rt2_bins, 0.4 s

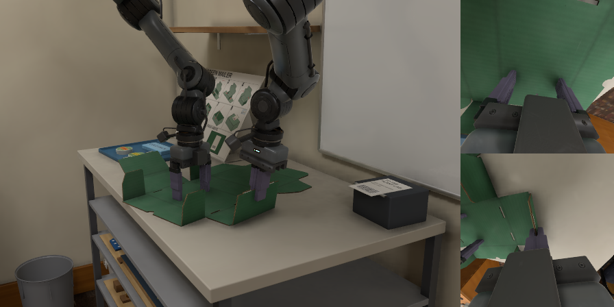R 323 -223 62, -2 17 -98, 14 -97 -18, 4. L 291 1 15, 0 1 -100, -99 -15 0, 84. Base. Camera -342 -995 422, 59 77 -25, 79 -61 -1

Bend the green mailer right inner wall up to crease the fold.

0 127 128 129 128 128 128 255 128 128 128 128 128 128 27 128 128 128
